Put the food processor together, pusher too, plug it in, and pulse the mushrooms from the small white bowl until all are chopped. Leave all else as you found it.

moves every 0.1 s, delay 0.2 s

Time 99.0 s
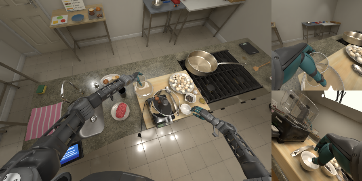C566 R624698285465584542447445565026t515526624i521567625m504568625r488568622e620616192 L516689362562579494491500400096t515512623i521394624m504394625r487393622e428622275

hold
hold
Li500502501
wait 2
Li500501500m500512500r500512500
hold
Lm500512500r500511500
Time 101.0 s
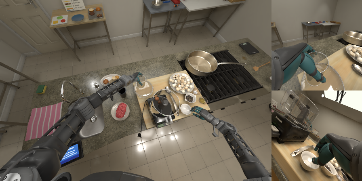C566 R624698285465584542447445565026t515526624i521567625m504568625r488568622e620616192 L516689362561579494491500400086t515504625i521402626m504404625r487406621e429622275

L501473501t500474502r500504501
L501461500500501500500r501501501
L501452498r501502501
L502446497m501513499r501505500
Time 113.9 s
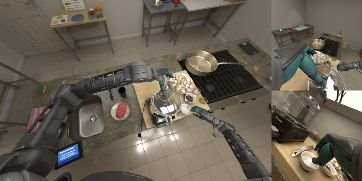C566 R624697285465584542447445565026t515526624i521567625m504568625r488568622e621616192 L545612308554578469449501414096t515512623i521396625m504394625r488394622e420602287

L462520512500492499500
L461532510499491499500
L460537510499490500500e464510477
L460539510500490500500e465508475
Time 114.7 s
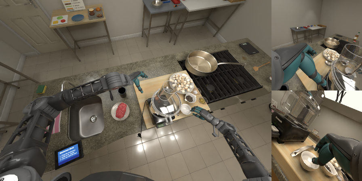C566 R624698285465584542447445565026t515526624i521567625m504568625r488568622e620616192 L512633319562577483472502404096t515512623i521396625m504394625r488394622e392607273

L461538510500489500500
L460539510500489500500
L460539510500490499500
L460539510500490499500
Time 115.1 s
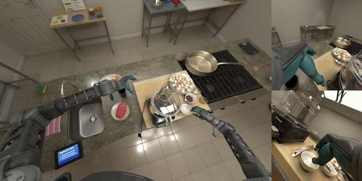C566 R624698285465584542447445565026t515526624i521567625m504568625r488568622e620616192 L496649324564576493487501401096t515512623i521396625m504394625r488394622e381610262

L461539510500489499500e489504481
L461539510500489499500e492505482
L460538510500489500500
L461538510499489500500
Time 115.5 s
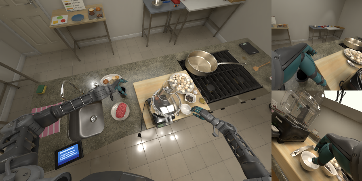C566 R624698285465584542447445565026t515526624i521567625m504568625r488568622e620616192 L479666329566575502503501400096t515512623i521396625m504394625r488394622e375611252

L462538509499490499500
L466534509500491499500
L471529507500492500500
L479521505500494500500
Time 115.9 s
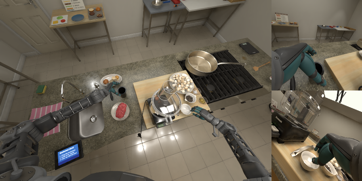C566 R624698285465584542447445565026t515526624i521567625m504568625r488568622e620616192 L463682334566574511518500402096t515512623i521396625m504394625r488394622e374615245

L487513503500496500500
L494506502
hold
hold
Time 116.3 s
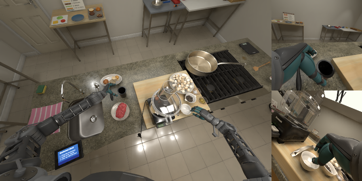C566 R624698285465584542447445565026t515526624i521567625m504568625r488568622e620616192 L455690336565574516525499403096t515512623i521396625m504394625r488394622e375619241

L500500500
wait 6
L505505502
L511511504
L518518506
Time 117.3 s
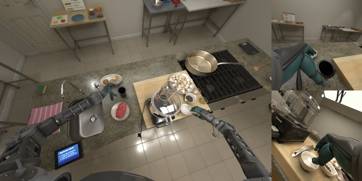C566 R624698285465584542447445565026t515526624i521567625m504568625r488568622e620616192 L455690336565574517525500403096t515512623i521396625m504394625r488394622e375620241

L521522507501499500500
L522524506
L520523504
L514516504
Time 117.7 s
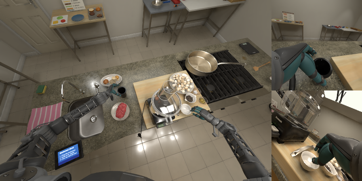C566 R624698285465584542447445565026t515526624i521567625m504568625r488568622e620616192 L462698339565574517526500403096t515512623i521396625m504394625r488394622e383626242

L509510503
L504505502
hold
Li500498499
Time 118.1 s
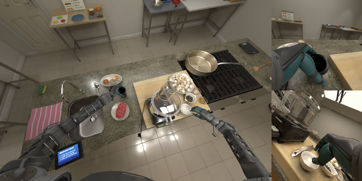C566 R624698285465584542447445565026t515526624i521567625m504568625r488568622e620616192 L468704340565574518526500403096t515512623i521396625m504394625r488394622e391632243

Li500497499
hold
Li501496499
Li500499500
hold
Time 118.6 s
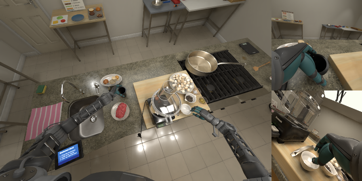C566 R624698285465584542447445565026t515526624i521567625m504568625r488568622e620616192 L468705340565574518526500403096t515512623i521394624m504394625r488394622e392633243

hold
L500500500
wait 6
Lt500498501i500502501m500501500r500501500
Lt500481502i500516501m500512500r500512500
Lt500482502i500515501
Li500510500m500512500r500511500
Lt500503500i500495500m500512500r500511500
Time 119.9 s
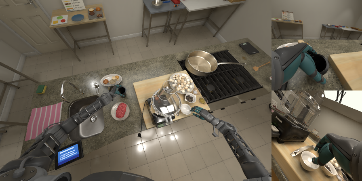C566 R624698285465584542447445565026t515526624i521567625m504568625r488568622e620616192 L468705340565574518526500403086t515503625i521403626m504401625r488401622e392633243

Lt501493501i500507501m500501500r500506500
Lt501479500i500516501m500501500
Lt501464498i500521500m500503499
Lt502464497i499521500m500507499
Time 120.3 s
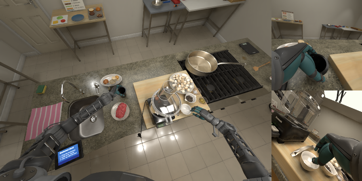C566 R624698285465584542447445565026t515526624i521567625m504568625r488568622e620616192 L468705340565574518526500403081t515502624i521404625m504409625r488412622e392633243

Li499524501m500509500r500501500
Li499525501m500510500r500505500
hold
Lr500505500
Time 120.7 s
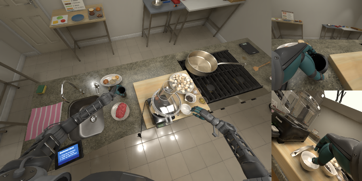C566 R624698285465584542447445565026t515526624i521567625m504568625r488568622e620616192 L468705340565574518526500403077t514497624i521403625m504408625r488411622e392633243

hold
L500496500
L500490500e492492505
L501479500500501501500e486488506
L502468500e483485506
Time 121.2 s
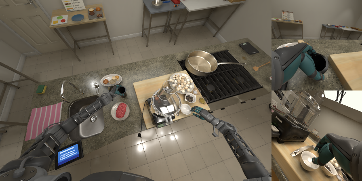C566 R625698285465584542447445565026t515526624i521567625m504568625r488568622e620616192 L468704340565574518526500403077t515498624i521403625m504409625r487413622e392633243

L506459497499502500500e481482506
L510452496499503500500e481480508
L516449495500504500500e484480510
L520449493500505500500
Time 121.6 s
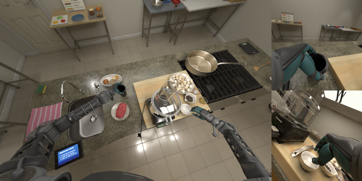C566 R625698285465584542447445565026t515526624i521567625m504568625r488568622e620616192 L469692340565575517525500403077t515498624i521403625m504409625r487413622e385627245

L522449492500506500500
L523450491500506500500
L523450491500506499500
L523449491500506499500e498485516
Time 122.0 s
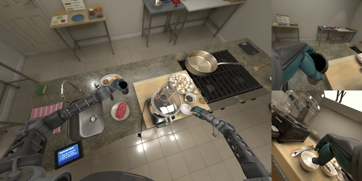C566 R624698285465584542447445565026t515526624i521567625m504568625r488568622e620616192 L477670337565575512518500402077t515498624i521403625m504409625r487413622e380619250

L523449492500506500500e500485518
L523450492500506500500e504487518
L524450491499506500500e507490518
L523450491500505500500e509490519
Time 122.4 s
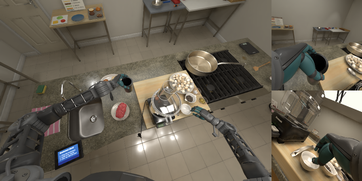C566 R624698285465584542447445565026t515526624i521567625m504568625r488568622e620616192 L486648332566575507510500400077t515498624i521403625m504409625r487413622e379613256

L523449492500505500500
L523449492500506499500
L523449492500506499500t501467497i500525500
L523450491500506500500
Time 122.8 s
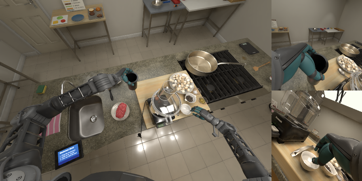C566 R624698285465584542447445565026t515526624i521567625m504568625r488568622e620617192 L496628328566575501502500400077t515498624i521403625m504409625r487413622e383609264

L524450491500506500500e521485526
L523449492500505500500
L523450491500506500500
L525453490500506500500
